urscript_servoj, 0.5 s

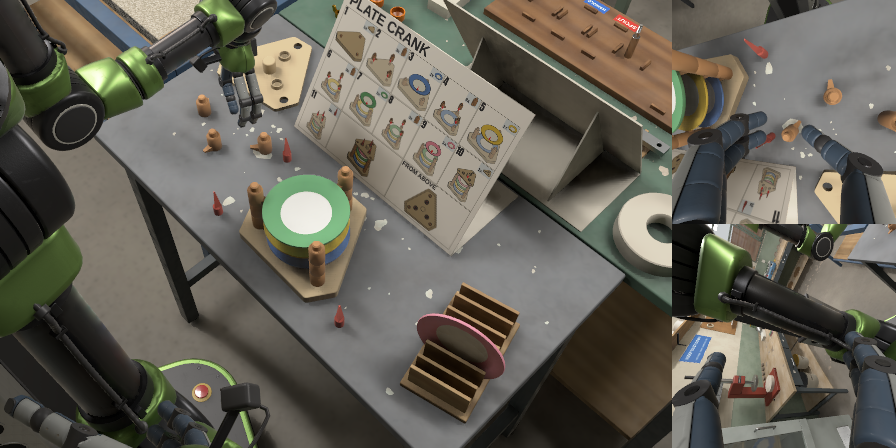R joints 57 9 128 20 115 -14, 121 -346 1420, -52 79 -32, 55 2 -84, 126, tips 0 -75 146, 12 74 147, -12 74 147. L joints 21 -1 97 -22 -102 -106, 387 337 967, -11 -37 -92, -24 91 -34, 38, tips 0 28 145, 12 -27 147, -12 -27 146. Torso joints 835. Base. Camera 228 -602 2019, 19 51 -84, 94 -35 0
servoj([0.9985, 0.1497, 2.2285, 0.3441, 2.0033, -0.2386]) # right
rq_move(0) # right
set_thumb([0.000, -0.075, 0.146]) # right
set_index([0.012, 0.074, 0.147]) # right
set_middle([-0.012, 0.074, 0.147]) # right
servoj([0.3706, -0.0244, 1.6928, -0.3833, -1.7757, -1.8469]) # left
rq_move(179) # left
set_thumb([0.000, 0.028, 0.145]) # left
set_index([0.012, -0.027, 0.147]) # left
set_middle([-0.012, -0.027, 0.146]) # left
set_torso([0.835])
set_base([0.000, 0.000, 0.0000])

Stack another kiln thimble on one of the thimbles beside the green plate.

servoj([0.5509, 0.0586, 1.4592, -0.6807, -1.6980, -1.7408]) # left
rq_move(180) # left
set_base([0.000, 0.000, -0.0002])
